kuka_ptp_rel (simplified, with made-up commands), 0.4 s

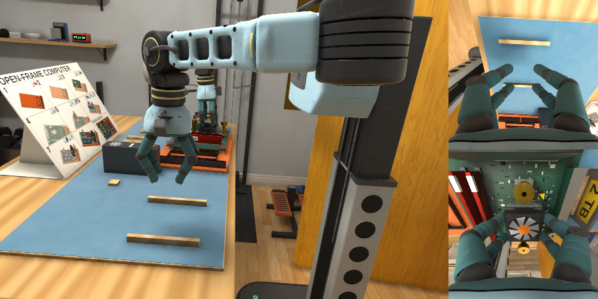R joints 97 64 -111 122 -89 80 -31, 369 -237 96, -12 0 -99, -3 -100 1, 53, tips 18 -33 130, 19 36 131, -19 36 131, -19 -34 131. L joints 109 78 -114 120 91 -83 -137, 402 320 142, 0 0 -100, 100 4 0, 31, tips 19 24 131, 19 -23 131, -19 -24 131, -19 24 131. Torso joints 744. Base. Camera 291 857 396, 1 -94 -35, -100 -4 6

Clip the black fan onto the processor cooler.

R: PTP_REL {A1 0.03, A2 0.11, A3 0.00, A4 -0.14, A5 0.06, A6 0.04, A7 -0.25}
R: GRIP(69.8)
R: SET_thumb({thumb_x 0.8, thumb_y -9.9, thumb_z 1.3})
R: SET_index({index_x 0.0, index_y 10.1, index_z 0.2})
R: SET_middle({middle_x 0.0, middle_y 7.4, middle_z 0.2})
R: SET_ring({ring_x 0.0, ring_y -10.0, ring_z 0.4})
L: PTP_REL {A1 -0.02, A2 -0.13, A3 0.00, A4 -0.09, A5 0.03, A6 0.02, A7 0.02}
L: GRIP(31.0)
